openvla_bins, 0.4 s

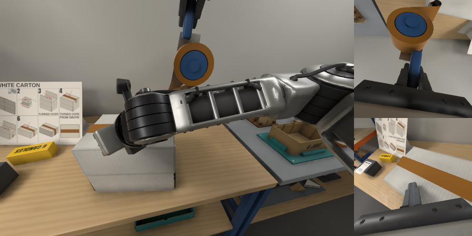R -157 51 339, -58 24 78, 69 -36 63, 0. L 27 -243 320, -10 17 98, -99 -7 -9, 22. Base. Camera 423, 0 -86 -50

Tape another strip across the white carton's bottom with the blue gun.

128 135 131 130 132 133 0 162 168 137 127 122 140 28 128 128 128
